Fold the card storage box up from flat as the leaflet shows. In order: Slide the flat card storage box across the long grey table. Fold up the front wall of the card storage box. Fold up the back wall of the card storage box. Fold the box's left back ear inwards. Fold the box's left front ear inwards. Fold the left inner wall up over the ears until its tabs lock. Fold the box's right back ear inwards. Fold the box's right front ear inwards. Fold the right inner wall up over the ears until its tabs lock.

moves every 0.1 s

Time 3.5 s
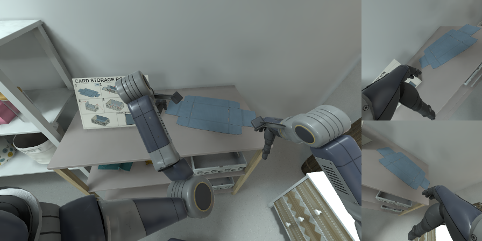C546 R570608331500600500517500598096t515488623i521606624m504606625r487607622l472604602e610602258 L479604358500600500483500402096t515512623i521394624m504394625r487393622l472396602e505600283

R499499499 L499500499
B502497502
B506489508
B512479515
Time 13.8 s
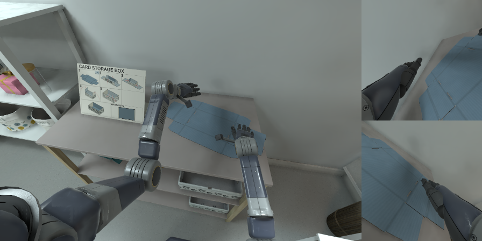C546 R569657363508598519541480589030t555604574i527644597m504654602r483645597l461620589e555632253 L505628405505596529437526427028t556396574i526360601m504347602r482355598l461380589e471611302

L487562507493499494500e469508503
L482558503493497495500e473507501
L480550499494496496500e478505500
L482540497495496496500e483503499
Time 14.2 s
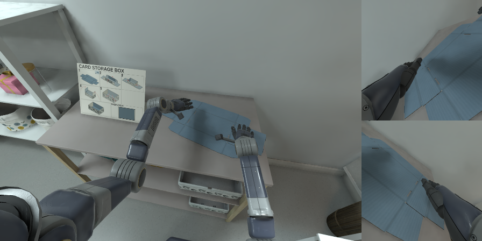C546 R569657363508598519541480589030t555604574i527644597m504654602r483645597l461620589e555633253 L498652406511598519442522422028t556396574i526360601m504347602r482355598l461380589e459614302

L486527497497497497500e489502500
R500500499 L492514498498498499500e494500501
hold
L500499499
hold
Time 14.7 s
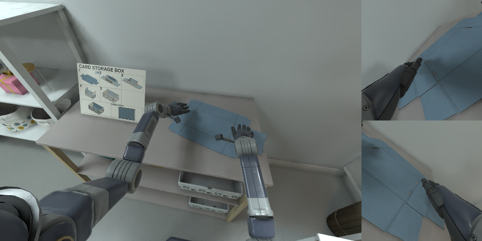C546 R569657363508598519541480589030t555604574i527644597m504654602r483645597l461620589e555632254 L495658406512598517444521420028t556396574i526360601m504347602r482355598l461380589e455615302

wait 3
L500498498
hold
hold
R500502499 L500501499
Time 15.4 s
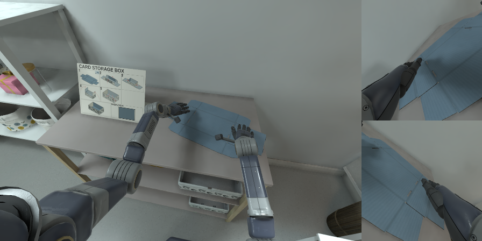C546 R569657363508598519541480589030t555604574i527644597m504654602r483645597l461620589e555632254 L495657406512598517444520420028t556396574i526360601m504347602r482355598l461380589e455615302

R500513499 L500513498
R500526499 L500525498
R500532499 L500532498
R500530499 L500530499501500500500
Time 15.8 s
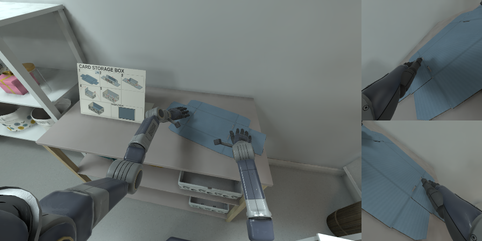C546 R569667363508598518541480589030t555604574i527644597m504654602r483645597l461620589e555633252 L495667405512598517444520420028t556396574i526360601m504347602r482355598l461380589e456615302

R500523499 L500522499
R500515499 L499513499
R500509499 L499508498
R500508498i500497503m500498503r500499502 L500508497i500498497m500501501
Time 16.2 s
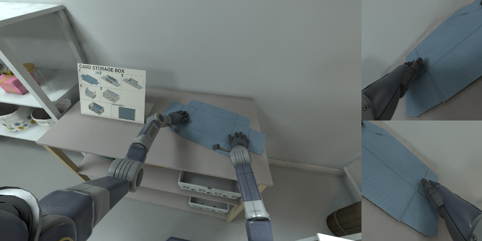C546 R570674364509598520541478589031t555604574i527645596m504656599r483646596l461620589e555633251 L495674406513597519444522420029t556396574i527357598m504345600r482355597l461380589e457614304

R499506495499500500500i500497503m501497504r500499502 L498507493499499501500i500502502
R498505490498499500500i500497502 L496505486498498501500i500499498m501502503
R497505485497498501500i500498501m501497504 L493505478498498501500i501499498m501503504
R496504479497497501500 L491505470498497501500i501499498
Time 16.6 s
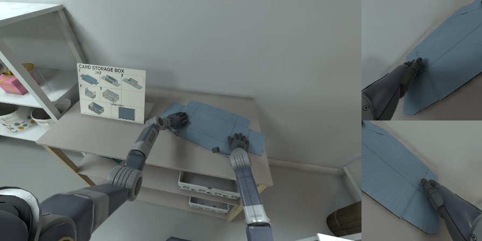C546 R569674361510597521539477589032t555604574i527645595m504657598r483647595l461620589e554634247 L494674401513597520446523419031t556396574i526356596m504344599r482354596l461380589e455620297

R495504475498496501500m500496505 L489504464497496501500i501500498
R494504472498496501500i500496505m500495506r499498503 L488504459497496501500i501500498
R494504470497495501500m500495506r499497503l499503497 L487504455498495501500i500503501m500504505r500502502
R493504468497494501500i500496505m500495506r499498502 L486505452498494501500i501499497m500505505
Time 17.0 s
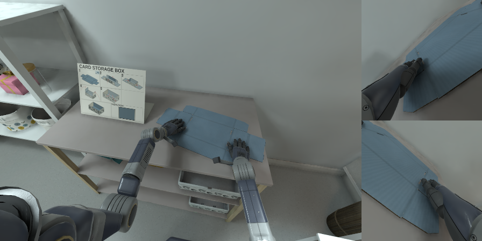C546 R567674350508597522533476591031t555604574i527644596m504656599r482646596l461621588e554635236 L489674386511597521452524415031t556396574i527356596m505344599r482354597l461380588e452630278

R492505466497494501500i500498503m501494506 L485504449497494501500i501500498
R492505465497494501500i500498503m501494507r500497503l500502497 L485504447497494501500i501499497m500505506
R492505464497494501500m501492508r500496504l500501498 L485504447497494501500i500501501m500506507
R492505464497494501500m501491509l500500499 L485504447497494501500i499502503r500502503
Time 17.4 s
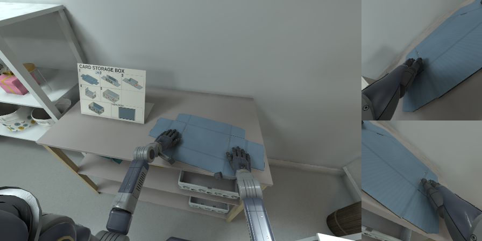C546 R563674336506597523524476594031t555604574i526644596m504656599r482645597l460623584e552634222 L482674364509597522461524411031t556396574i528356594m504344599r482354596l461379588e450635255

R491505466497494501500i501497503l500499501 L486504449497494501500m500507508
R491505468496494501500m500492508r500497504 L487504451497494501500i499501502m500508508l499498497
R492505470496494501500m500492508r500497504 L488504454497495501500i500502503m500508509
R492506472496495501500m500491509r500497503 L489505458497495501500i500501502r500501501
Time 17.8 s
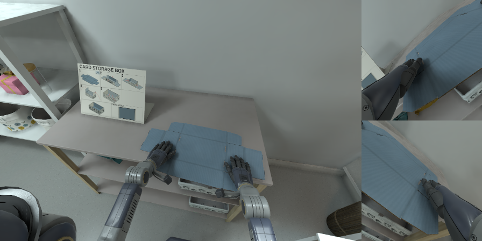C546 R560674324504597524515476596029t555604574i527643597m504654601r482644598l460623585e551631209 L477674344507597523468524408030t556396574i527357596m504345600r482355597l460380588e447633234

R493506475496496501500 L491505464497495500500m501508509
R494506479496496501500r500498502 L492505469496496500500
R495506483496497501500 L494505475i500500501m501509509r501502502
R496506487496498501500i500499502r501498503 L495505482496498501500m500509510
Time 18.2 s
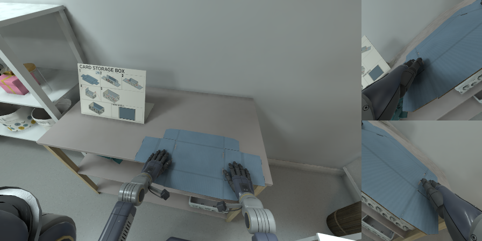C546 R557674316503597524510476596029t555604574i527643597m504654601r482644598l460623585e551627201 L474674332507597523473524407030t556396574i527356596m504345600r482355597l460380588e446628221

Rm501491509r501498502 L497505489m500510510r501503503
Ri500499501 Li499503503
Ri501500500 Li499504504m500510511
Rm500491510 Li499503503r500502502
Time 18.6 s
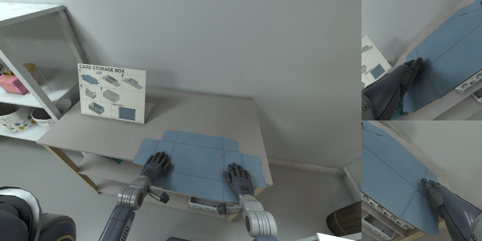C546 R557674315503597524510475596030t555604574i527643597m504654601r482644598l460623585e551627199 L473674330506597523474524406029t556396574i527357597m505346601r483356598l460380588e446627218

R499506497496499500500i501499501 Li499500500m500510510
R499506496i500499501 L499506494m500509509
Rm501491510 L499506493496499501500m500510510
R500506497496498501500 L499506492497498501500r500502502
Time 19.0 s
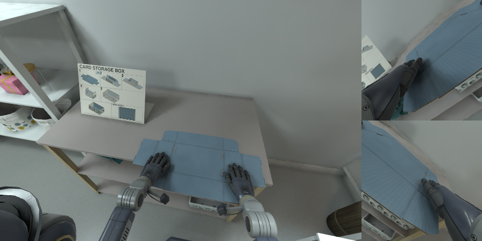C546 R557674314503597524509475596030t555604574i527644597m504654601r482644598l460623585e551627199 L473674329506597523475524406030t556396574i526356597m504346601r483356598l460380588e446627218

R500506497r501498503 L500506492497498500500m500511511
L500505494496499500500
Rm500491509r500498502 Li501500500m500511511r500502503
Rr500498502 Li501501500m500511511
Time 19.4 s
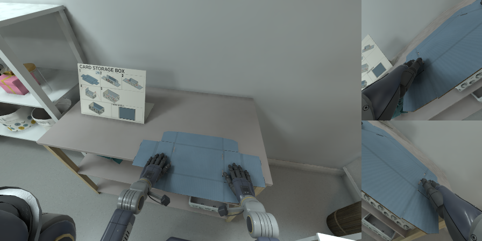C546 R557674314502597525508475597030t555604574i527644597m504654601r483644598l460623585e552626199 L473674328506597524476524406030t556396574i526356597m504346601r482356598l460380588e446626216

Li501500500
R499504497m501491510r500499502 L499504497r500501501
R499494497 L499494497m500511511
R497481497m501490510 L500482500496501501500m500511511
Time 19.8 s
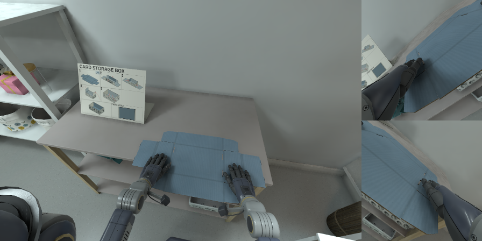C546 R557673314502597523508476597029t555604574i527643597m505652604r482644599l460622585e552626199 L473673327505597523476523406028t556396574i527356597m504349604r482357599l460379588e446626216

R489469497498499500500i500500499m500491509r500501498 L507470517495507502500r500499499
R479462496501500500500m500500499r500502497 L514462535493514502500m500501500r500498498
R475461495503500500500m499506494 L518459543493518502500m500493493
R476465495503500500500m500507493 L518462540494517502500m500491491
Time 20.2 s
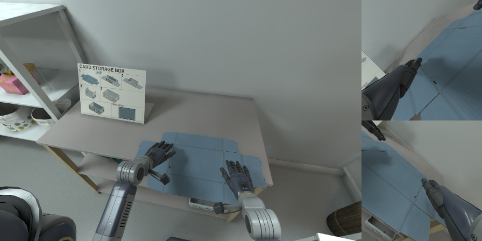C546 R550658312502597525507475597026t555604574i527643597m505647609r483643600l460622585e551625197 L479658340506599513458515410025t556396574i527356597m504355610r482355598l460379588e448634238

R486478496m500507493r500503497 L511476523496511502500m500493493
L503491506m500496496
Rr500503497 L500499499
Rr500502497
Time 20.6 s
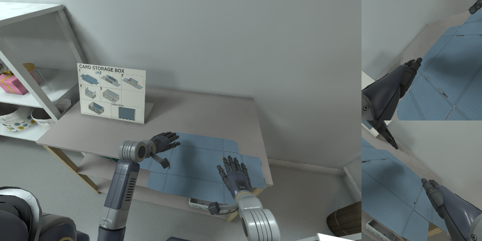C546 R546652311502597526508474596029t555604574i527643597m505653602r483645597l460622585e551625196 L481652345505599509449510414029t556396574i527356597m504347602r482355597l460379588e449635251

hold
hold
R500501500r500501498 L500501500
R500501500r500501498 L500501500
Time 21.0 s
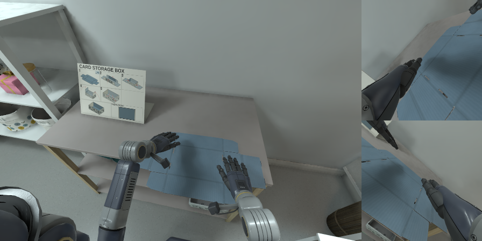C546 R546652311502597526507474596029t555604574i527643597m505654602r483644599l460622585e551625196 L481652345505599509450511414029t556396574i527356597m504347602r482355597l460379588e449635251

hold
hold
Ll500497496
Rr499503497 Lt510508504i499505505m500502502r500501500
Lt522532520i497513513m500513511r501506506l500498498
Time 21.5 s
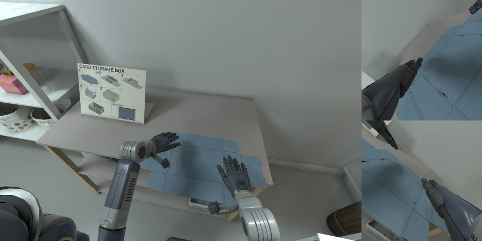C546 R546652311502597526507474596029t555604574i527643597m505654602r483644599l460622585e551625196 L481652346505599509450511414031t560400577i527359599m504348603r483356598l461379587e449635251

Rr499503496 Lt515562538i495528522m500530519r502514513l503503503
Rr500502497 Lt482585545i495528520m500536518r504527519l507509510
Rr500500499 Lt446584533i497519512m500529511r504527517l509512512
Lt449559514i499511506m500519505r503521510l508514511
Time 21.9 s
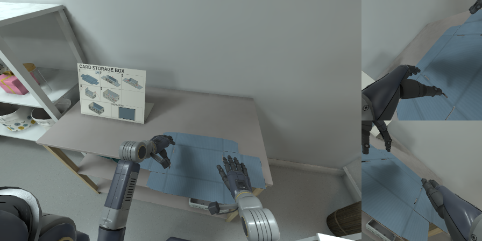C546 R546652311502597526507474596029t555604574i527643597m505654602r482645597l460622585e551625196 L481652346505599509450511414089t541491626i521387621m504386624r487384618l468388597e449635251

Rr500499501 Lt465530500i500508503r501513505l505509507
Lt486514497
Lt491506498i500503501
Lm500501500
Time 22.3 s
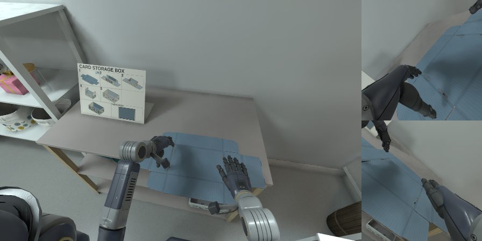C546 R546652311502597526507474596029t555604574i527643597m505654602r482645597l460622585e551625196 L481652346505599509450511414096t517512623i521394624m504393625r487393621l472395602e449635251

hold
hold
Rt511492504i498496505m499495505r500499502
Rt523467520i494486514m499455524r501480515l501492507
Rt514437538i490476520m500408510r504428519l505462519
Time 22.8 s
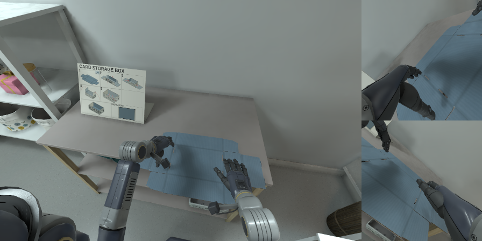C546 R546652311502597526507474596030t572587585i523635606m504628620r483633608l461618590e551625196 L481652346505599509450511414096t515512623i521394624m504394625r487393622l472395602e449635251

Rt480414545i490469521m502402472r507401485l515426503
Rt442413531m502436450r506422455l517427470
Rt449443513i498485507r504465450l506455459
Rt465470500l506489469
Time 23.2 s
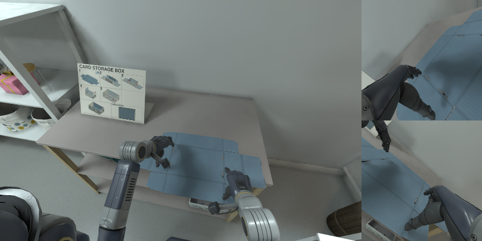C546 R546652311502597526507474596066t525495625i515607623m506544577r490541570l476538566e551625196 L481652346505599509450511414096t515512623i521394624m504394625r487393622l472395602e449635251

Rt488489497m500499496l504500492
Rt493495498l502500496
hold
Rt498499500l501500498
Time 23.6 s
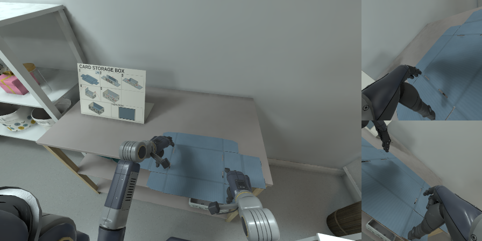C546 R546652311502597526507474596072t516488623i515606623m506543575r490540566l479539560e551625196 L481652346505599509450511414096t515512623i521394624m504394625r487393622l472395602e449635251

hold
hold
hold
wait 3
R495501498501500500500t500503501i500497501 L506501506500508500500t500498501i500502501m500502500r500502500l500501501
